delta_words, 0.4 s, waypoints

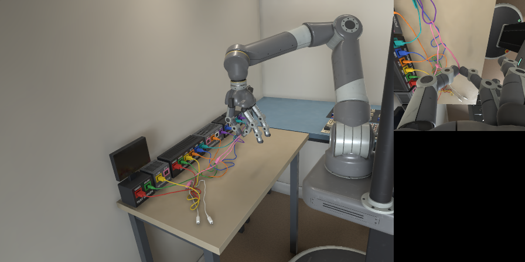R 116 465 1027, -1 100 0, 78 1 -63, 0, tips 0 -13 177, 30 94 176, 0 9 179, -30 95 176. Base. Camera 653, -5 40 92, 99 13 0

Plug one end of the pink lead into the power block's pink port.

R right 50 down 36 away 9 ccw 5 tipright 1 open 1t500517492i500500500m500475487r500500500 B500500500
